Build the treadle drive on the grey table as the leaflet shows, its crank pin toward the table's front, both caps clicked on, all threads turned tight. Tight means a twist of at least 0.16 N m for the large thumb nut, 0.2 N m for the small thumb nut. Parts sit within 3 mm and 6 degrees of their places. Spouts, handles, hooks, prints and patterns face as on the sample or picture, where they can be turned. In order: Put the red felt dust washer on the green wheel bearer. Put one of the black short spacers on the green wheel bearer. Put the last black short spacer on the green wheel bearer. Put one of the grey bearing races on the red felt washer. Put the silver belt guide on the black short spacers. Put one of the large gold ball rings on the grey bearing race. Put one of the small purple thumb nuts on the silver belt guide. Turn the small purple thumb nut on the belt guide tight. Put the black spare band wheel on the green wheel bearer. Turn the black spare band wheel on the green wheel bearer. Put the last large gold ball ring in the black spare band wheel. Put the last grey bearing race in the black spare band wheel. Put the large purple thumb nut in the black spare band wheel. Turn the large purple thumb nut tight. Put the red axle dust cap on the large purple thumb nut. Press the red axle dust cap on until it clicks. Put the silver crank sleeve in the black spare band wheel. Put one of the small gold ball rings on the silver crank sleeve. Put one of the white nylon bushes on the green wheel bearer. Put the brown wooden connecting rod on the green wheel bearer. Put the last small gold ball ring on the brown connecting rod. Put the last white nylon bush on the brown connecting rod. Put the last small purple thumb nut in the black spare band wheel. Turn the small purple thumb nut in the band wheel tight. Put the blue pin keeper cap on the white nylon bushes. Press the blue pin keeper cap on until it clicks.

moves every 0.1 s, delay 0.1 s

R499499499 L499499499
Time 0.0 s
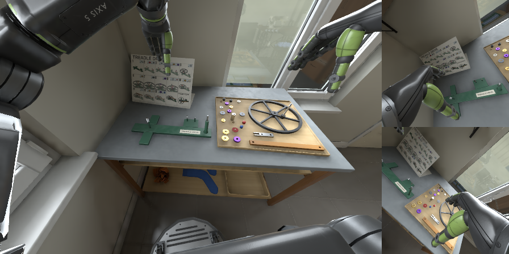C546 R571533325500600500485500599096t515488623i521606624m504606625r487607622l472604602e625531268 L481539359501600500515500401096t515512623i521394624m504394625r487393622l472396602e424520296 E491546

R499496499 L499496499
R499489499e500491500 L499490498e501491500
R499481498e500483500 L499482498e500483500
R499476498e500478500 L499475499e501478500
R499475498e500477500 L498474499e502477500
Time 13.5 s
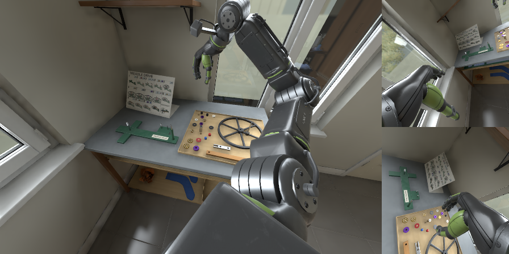C542 R511551380500600499452500587047t515515624i524575625m506578625r490540566l479539560e580548337 L420528210490596525535527410096t515512623i521394624m504394625r487393622l472396602e401545138 E452542

R503550507t500506499i500496499m500497499r500500499l500500499
R501550503t500501500i500499500m500499500
R500552501i500501500e512514487
R500552500e510514488
R500551499
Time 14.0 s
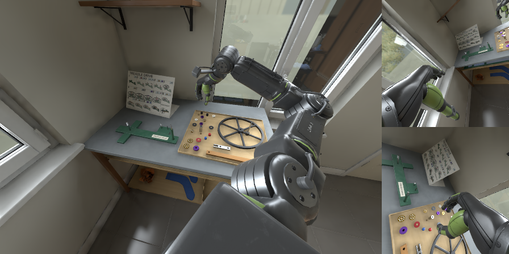C542 R513579384500600500455500589040t515519624i524574625m506575625r490540566l479539559e588556330 L420527210490596525535527410096t515512623i521394624m504394625r487393622l472396602e401545139 E452542

R500551499l500500501
R500552499
R500551499
R500551500
R500551500
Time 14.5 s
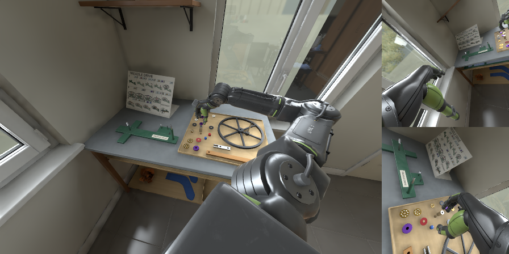C542 R513612384500600499455500589042t515519624i524575625m506575625r490540566l479539560e592559326 L420528210490596525535527410096t515512623i521394624m504394625r487393622l472396602e401545139 E452542

R500550500501500499500
R501547500
R500541499
R499530499
R500519500
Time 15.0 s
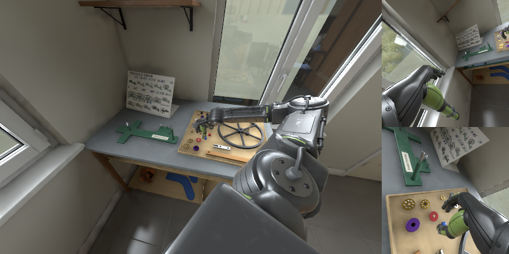C542 R513635384500600500455500589042t515519624i524575625m506575625r490540566l478539560e587557330 L420528210490596525535527410096t515512623i521394624m504394625r487393622l472396602e401545138 E452542

R500508500
R500502500
hold
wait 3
R499498500
hold
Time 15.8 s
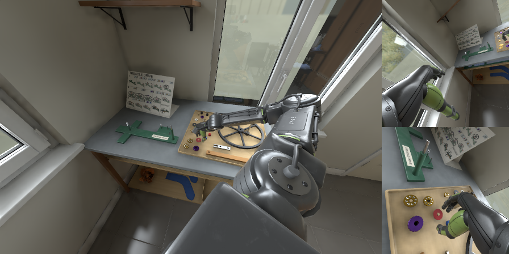C542 R513641384500600500456500590042t515519624i524575625m506575625r490540566l478539560e585557332 L420528210490596525535527410096t515512623i521394624m504394625r487393622l472396602e401545138 E452542

hold
R499499500
hold
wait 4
R495503501
R491508503
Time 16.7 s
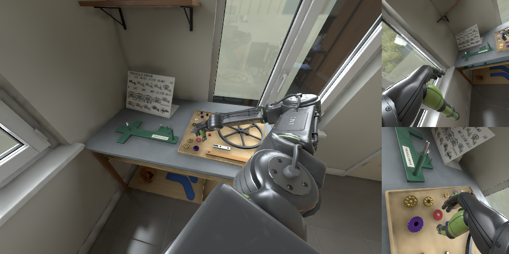C542 R512641384500600500456500590042t515519624i524575625m506575625r490540566l478539560e584557333 L420528210490596525535527410096t515512623i521394624m504394625r487393622l472396602e401545139 E452542

R493512502500499500500
R497514501
R499512500
R500508500
R500504499
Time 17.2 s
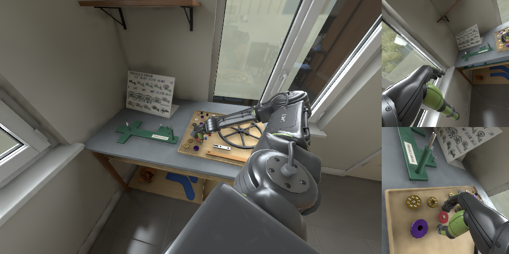C542 R510647385500600500455500589042t515518624i524575625m506575625r490540566l478539560e580557337 L420528210490596525535527410096t515512623i521394624m504394625r487393622l472396602e401545138 E452542

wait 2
Rt501500500
hold
R501500500
R502497500
Ri500499500
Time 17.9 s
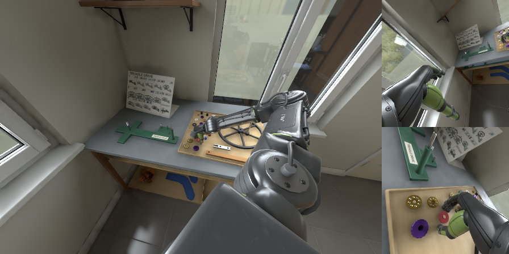C542 R510647385500600500455500589042t515519624i524575625m506575625r490540566l478539560e580557337 L420528210490596525535527410096t515512623i521394624m504394625r487393622l472396602e401545139 E452542

hold
hold
Rt500505500i500495500m500495500
hold
Ri500495500m500495500
Rt500504500i500495500m500495500
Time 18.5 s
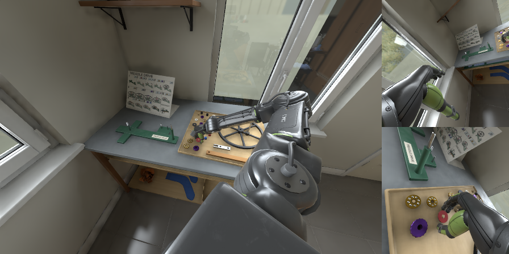C542 R510647385500600500455500589033t515523624i524570625m506571625r490540566l478539560e580557337 L420528210490596525535527410096t515512623i521394624m504394625r487393622l472396602e401545138 E452542

Ri500495500m500495500
Rt500504500i500495500m500495500
Rt500501500i500499500m500499500
Rt500506499i499498499m500498499l500500499
R500499499t501510498i499496499m500496498r500500497l501500497
Rt501512497m500495497
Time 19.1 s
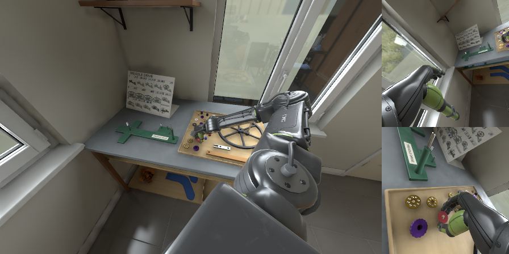C542 R510647385500600500455500589028t515524625i524567625m506567626r490540566l478539560e580557337 L420528210490596525535527410096t515512623i521394624m504394625r487393622l472396602e401545138 E452542

Rt501512497i499493498m500493497r500500497
Rm500493498r500500497l501500498
Rl500500498
Rt500511498i499494499r500500497l500500498
Rr500500497l500500498
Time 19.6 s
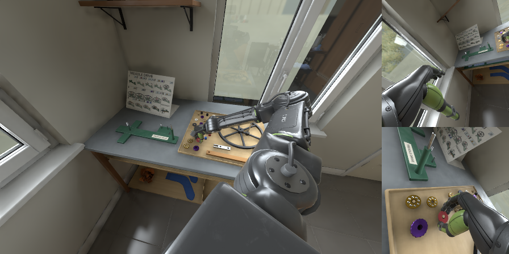C542 R510647384500600500455500589026t516526624i524566625m506567625r491540561l479540555e580557336 L420528210490596525535527410096t515512623i521394624m504394625r487393622l472396602e401545138 E452542

R500498500
R500496500r500501498l500501498
R500491500
R500486500500499500500
R499479499500496500500r499501499l500501498
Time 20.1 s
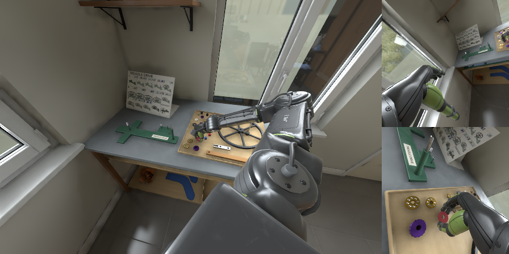C542 R510643385500600500454500589026t515526625i524566626m506567625r491541558l479541553e582556335 L420528210490596525535527410096t515512623i521394624m504394625r487393622l472396602e401545138 E452542

R499469500500492500500
R500464500500490500500
R499464500499489500500r500501499
R499469500499490500500
R499477501500493500500
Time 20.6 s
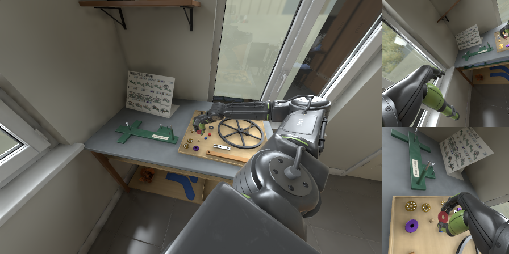C542 R510626385500600500439500580026t515526625i524566626m506567625r490542556l478541551e589557329 L420528210490596525535527410096t515512623i521394624m504394625r487393622l472396602e401545139 E452542

R500487500500496500500
R500495500
hold
hold
hold
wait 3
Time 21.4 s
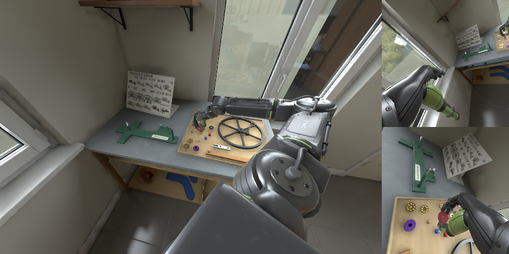C542 R510623385500600500437500577026t515526625i524566626m506567625r490542556l478541551e590557328 L420528210490596525535527410096t515512623i521394624m504394625r487393622l472396602e401545138 E452542

R500500500
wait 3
B503500500
B513500500
B526500500
B539500500
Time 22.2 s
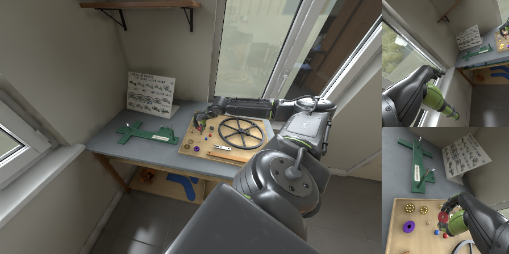C542 R510622386499600500437499577026t515526625i524566626m506567625r490542556l478541551e588557330 L419527211489596525535528410096t515512623i521394624m504394625r487393622l472396602e399545140 E452542

B548501500
B554501499
B555500499
B554500500
B548501500
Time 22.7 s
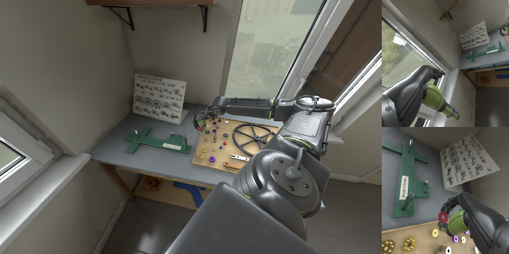C542 R511623384500600499437500577026t515526625i524566626m506567625r490542556l478541551e591557327 L420528210490596525535527410096t515512623i521394624m504394625r487393622l472396602e401545138 E452542

B539501500
B527500500
B513500500
hold
hold
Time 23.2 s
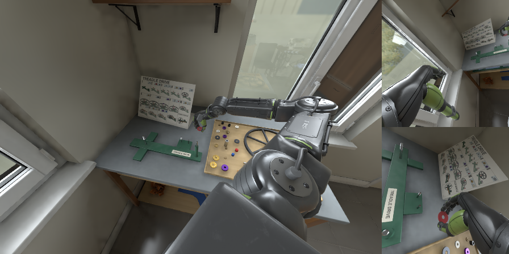C542 R512623384500600499437501577026t515526625i524566626m506567625r490542556l478541551e592557326 L421528210490596524535526410096t515512623i521394624m504394625r487393622l472396602e403545137 E452542

hold
hold
hold
hold
hold
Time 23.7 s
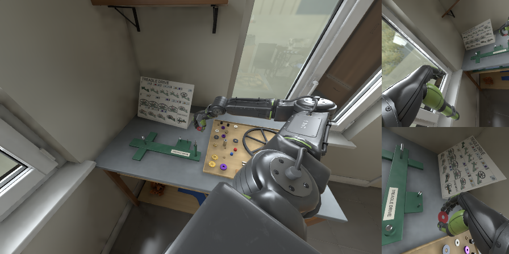C542 R510623385500600499437500577026t515526625i524566626m506567625r490542556l478541551e590557328 L420528210490596525535527410096t515512623i521394624m504394625r487393622l472396602e401545138 E452542

R500499499
hold
hold
R493499500
R484499500500499500500
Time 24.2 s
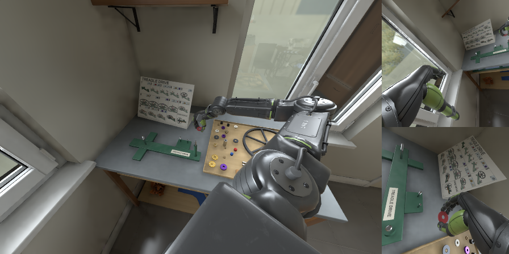C542 R509622385500600500437500577026t515526625i524566626m506567625r490542556l478541551e589557329 L420528210490596525535527410096t515512623i521394624m504394625r487393622l472396602e401545139 E452542

R472500499500497500500
R460500498500496500500
R451499498500496500500
R446498498500496500500
R444498497501495500500
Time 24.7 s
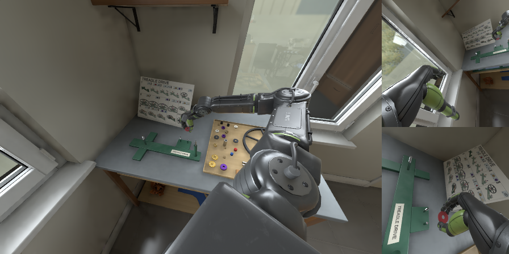C542 R487622384500600499431501573026t515526625i524566626m506567625r490542556l478541551e574554341 L420528210490596525535527410096t515512623i521394624m504394625r487393622l472396602e401545138 E452542

R445499497501495500500
R445499497500496500500e453493519
R446499497500496500500e452493516
R446498498501495501500e452495512
R446498497501495501500e450499509
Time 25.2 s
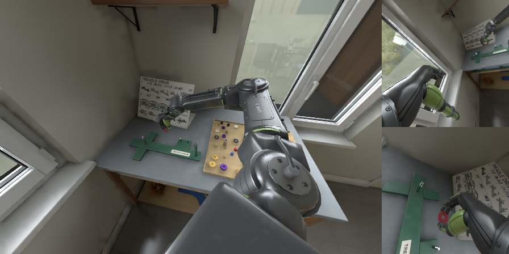C542 R460622382500600499426501567026t515526625i524566626m506567625r490542556l478541551e553551350 L420528210490596525535527410096t515512623i521394624m504394625r487393622l472396602e401545138 E452542

R449498497501496500500
R453498497500496500500
R463499498500497500500
R474499499501498501500
R487499499
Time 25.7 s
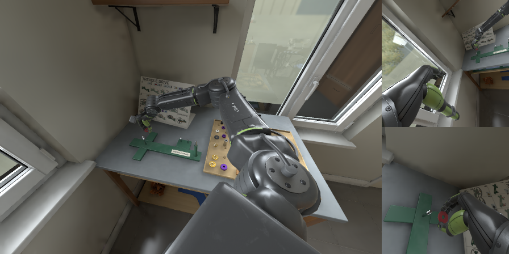C542 R435622380501600499421501561026t515526625i524566626m506567625r490542556l478541551e528552352 L420528210490596525535527410096t515512623i521394624m504394625r487393622l472396602e401545138 E452542

R496498499
hold
hold
hold
hold
hold
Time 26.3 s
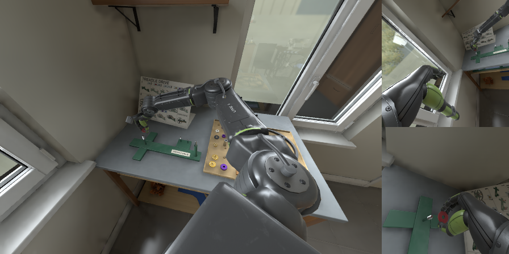C542 R432622380500600500421500561026t515526625i524566626m506567625r490542556l478541551e525552352 L420528210490596525535527410096t515512623i521394624m504394625r487393622l472396602e401545138 E452542

R503498500
hold
hold
hold
hold
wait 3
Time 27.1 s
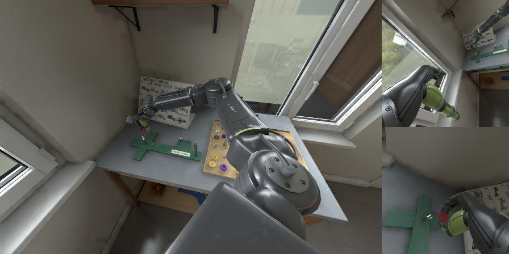C542 R433622380500600500421500561026t515526625i524566626m506567625r490542556l478541551e525552352 L420528210490596525535527410096t515512623i521394624m504394625r487393622l472396602e401545138 E452542

R499501495
R497503491499500500500
R496505490
R496505490499500500500
R496505490
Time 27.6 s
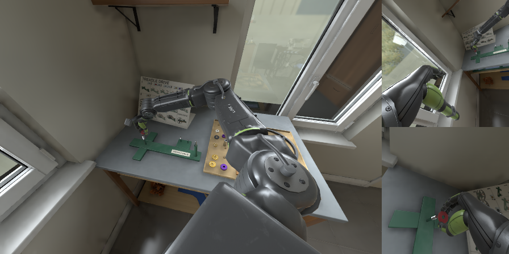C542 R431624376500600499421501561026t515526625i524566626m506567625r490542556l478541551e523553352 L420528210490596525535527410096t515512623i521394624m504394625r487393622l472396602e401545138 E452542

R497505492499500499500
R499506496
R500506499
R501504501e498499500
R501501501
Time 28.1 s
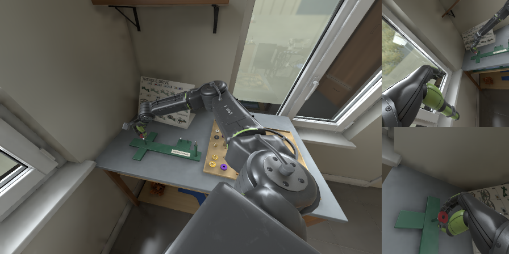C542 R430628375501600498421502561026t515526625i524566626m506567625r490542556l478541551e521554352 L420528210490596525535527410096t515512623i521394624m504394625r487393622l472396602e401545138 E452542

R501499501
hold
R502499501
R502500500
R502500499
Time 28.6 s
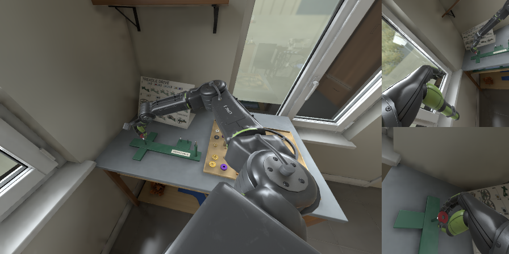C542 R430628375501600498421502561026t515525625i524566626m506566625r490542556l478541551e521554352 L420528210490596525535527410096t515512623i521394624m504394625r487393622l472396602e401545138 E452542

hold
R500499499
R499499499
R499500499
R500500500
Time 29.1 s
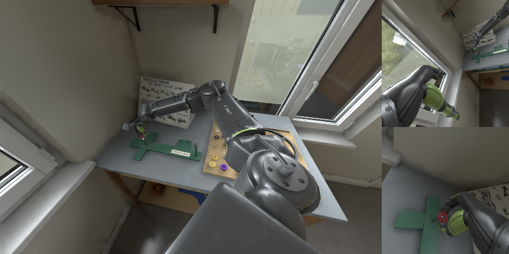C542 R430629375501600498421502561026t515525625i524566625m506566625r490542556l478541551e521554352 L420528210490596525535527410096t515512623i521394624m504394625r487393622l472396602e401545138 E452542

R501499501
R501499501t500512497i500495499m500495499r500501499
R502500501
hold
R501501500
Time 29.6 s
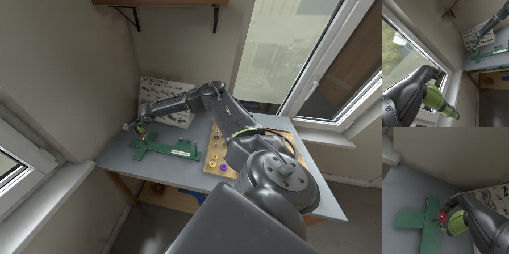C542 R430629375501600498421502561026t515525625i524566626m506566626r490543556l478541551e521555352 L420528210490596525535527410096t515512623i521394624m504394625r487393622l472396602e401545139 E452542

R501501499
R501501499
hold
hold
Rt502512497m500494498
R501500499
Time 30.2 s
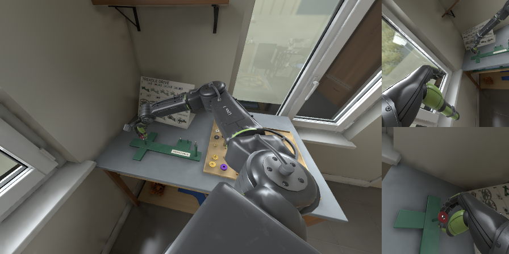C542 R430630375501600498421502561026t514526624i524566626m506567626r490543556l478541551e521555352 L420528210490596525535527410096t515512623i521394624m504394625r487393622l472396602e401545138 E452542

R501508499
R501517499
R501524500
R501527500
R501524500
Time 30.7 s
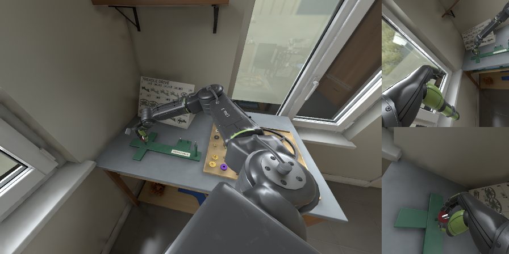C542 R430636375501600498421502561026t515526624i524566626m506567626r490543556l478541551e519559351 L420528210490596525535527410096t515512623i521394624m504394625r487393622l472396602e401545138 E452542

R501515500
R502507500e499500499
hold
hold
hold
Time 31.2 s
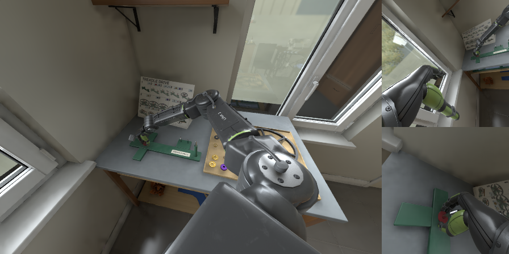C542 R430645375501600498421502561026t515526624i524566626m506567626r490543556l478541551e518563351 L420528210490596525535527410096t515512623i521394624m504394625r487393622l472396602e402545138 E452542

Rt501509498i499496499m500495498
Rt500503500i500499500m500498500
Rt500499500i500501500m500501500
Rt500497500i500503500m500503500
Rt500495500i500505500m500505500
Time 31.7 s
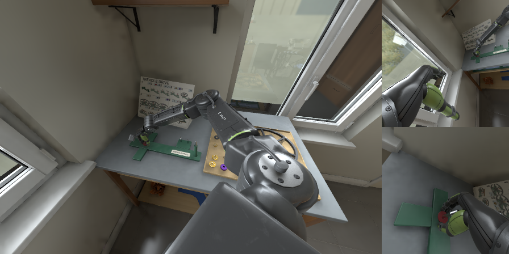C542 R430645375501600498421502561029t515524625i525567626m506568626r490543556l478541551e518562351 L420528210490596525535527410096t515512623i521394624m504394625r487393622l472396602e402545138 E452542

Rt500491499i499510499m500510499r500498504l500500503
R500499499t500495500i499508500m500507500r500499504l500499503
Ri499504500m500504499r500498507l501498506
Rl500499504
Rr500500504l500500503
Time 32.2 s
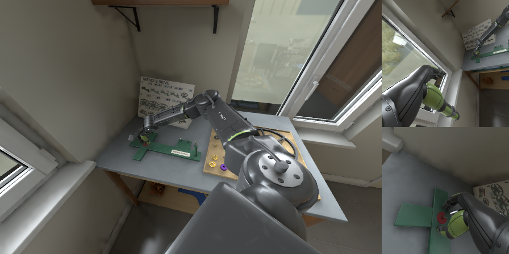C542 R430645375501600498421502561044t515517624i523576626m506576625r490541562l479540556e517563350 L420528210490596525535527410096t515512623i521394624m504394625r487393622l472396602e402545138 E452542

Rr500500502l500500502
Rr500500502
hold
R501497500t500506500i500493500m500494500r500500502l501499502
R501490500t500504500i500497500m500499500
R501480500t501517497i500491498m500493498r500500499l500500499
R501468500t500505500i500494500m500495500r499500500l500501500
